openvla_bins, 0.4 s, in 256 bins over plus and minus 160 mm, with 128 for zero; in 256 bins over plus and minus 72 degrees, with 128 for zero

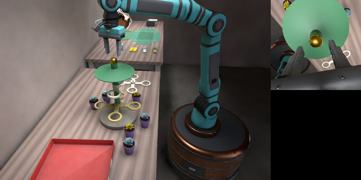R -104 -178 880, 1 83 56, -90 -24 37, 50. Base. Camera 747, -1 -83 -56

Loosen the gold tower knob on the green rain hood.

128 148 141 128 128 128 117 128 128 128
